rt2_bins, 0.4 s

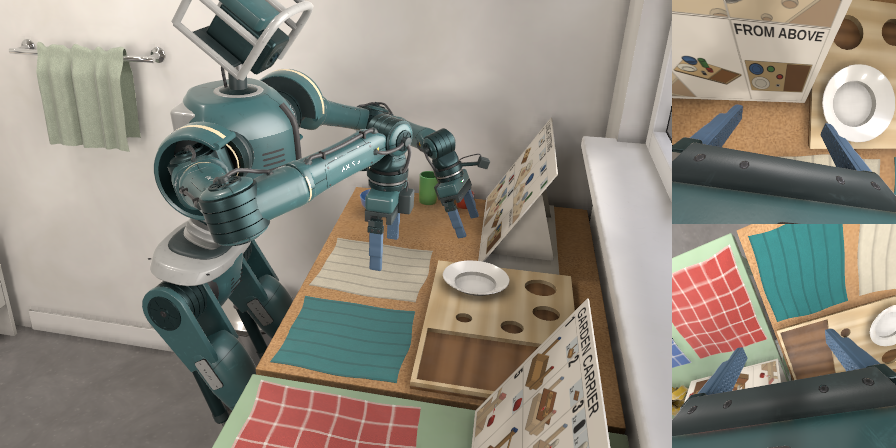R 404 -219 1027, 0 0 -100, 0 100 0, 110. L 491 273 857, 40 -5 -91, -11 -99 0, 110. Base. Camera 657 -1284 1616, -28 85 -45, 95 31 0

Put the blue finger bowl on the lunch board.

0 128 128 128 128 128 128 0 85 187 126 126 118 129 0 128 128 128
